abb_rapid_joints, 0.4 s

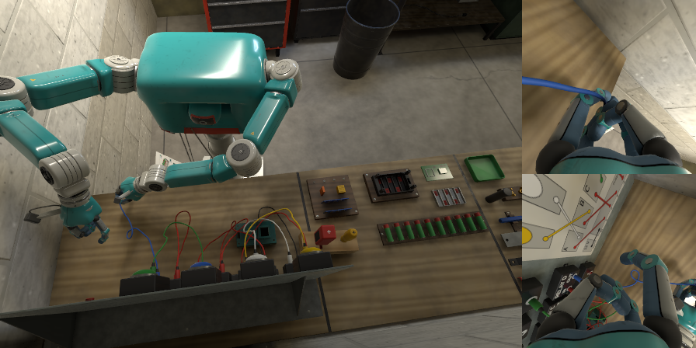R joints 112 63 -89 95 -92 78 68, 571 -248 1158, 50 -10 -86, -84 18 -51, 0, tips 0 22 80, 29 0 123, 0 -8 98, -30 0 123. L joints 91 -3 -86 67 -101 20 11, 384 -314 954, 8 -84 -54, 5 -54 84, 0, tips 0 -22 80, 5 0 122, 0 8 98, -5 0 121. Torso joints 443. Base. Camera 712 187 1860, -42 1 -91, 0 100 1
T_ROB_R: MoveAbsJ [111.9,62.7,-89.0,95.0,-92.0,77.8,68.5], vmax, fine, tool0;
T_ROB_R: g_MoveTo 0.0;
T_ROB_R: Set_thumb [0.0,22.1,79.8];
T_ROB_R: Set_index [29.4,0.0,122.7];
T_ROB_R: Set_middle [0.0,-7.7,97.5];
T_ROB_R: Set_ring [-29.7,0.0,123.3];
T_ROB_L: MoveAbsJ [90.7,-3.4,-85.6,67.2,-101.1,19.9,10.7], vmax, fine, tool0;
T_ROB_L: g_MoveTo 0.0;
T_ROB_L: Set_thumb [0.0,-22.0,79.8];
T_ROB_L: Set_index [5.2,0.0,121.5];
T_ROB_L: Set_middle [0.0,7.6,97.7];
T_ROB_L: Set_ring [-5.2,0.0,121.4];
Set_torso [442.8];
Set_base [0.0,0.0,0.0];

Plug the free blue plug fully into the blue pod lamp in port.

T_ROB_R: Set_thumb [0.0,23.9,84.5];
T_ROB_R: Set_index [29.5,0.0,122.7];
T_ROB_R: Set_middle [0.0,-16.5,87.1];
T_ROB_R: Set_ring [-30.1,0.0,123.2];
T_ROB_L: MoveAbsJ [90.4,-0.9,-84.8,75.3,-120.6,26.9,33.9], vmax, fine, tool0;
T_ROB_L: Set_thumb [0.0,-23.4,85.1];
T_ROB_L: Set_index [2.4,0.0,120.0];
T_ROB_L: Set_middle [0.0,16.7,86.7];
T_ROB_L: Set_ring [-2.4,0.0,120.3];
Set_base [0.1,0.0,0.0];
